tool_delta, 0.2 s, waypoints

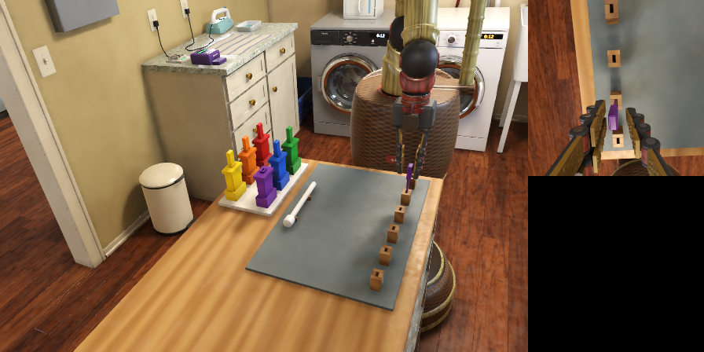R 313 587 932, 0 100 0, -89 0 45, 28. Base. Camera 708, -5 53 85, 100 10 0

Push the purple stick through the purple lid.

R500500500500500500472 B500500500
